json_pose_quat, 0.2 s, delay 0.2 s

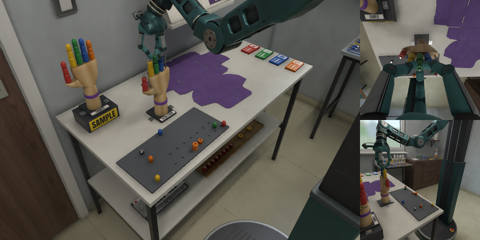R 618 -4 286, 0 0 -100, -44 -90 0, 13, tips 0 -15 152, 12 7 152, -12 7 152. Base. Camera -147 542 790, 57 -49 -66, -66 -75 -1
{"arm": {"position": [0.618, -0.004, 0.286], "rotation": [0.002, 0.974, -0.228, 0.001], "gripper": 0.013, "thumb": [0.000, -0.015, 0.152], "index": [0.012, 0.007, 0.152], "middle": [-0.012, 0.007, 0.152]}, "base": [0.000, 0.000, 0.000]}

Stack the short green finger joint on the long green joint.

{"arm": {"position": [0.616, -0.004, 0.295], "gripper": 0.017, "thumb": [0.000, -0.018, 0.152], "index": [0.015, 0.009, 0.152], "middle": [-0.015, 0.009, 0.152]}}
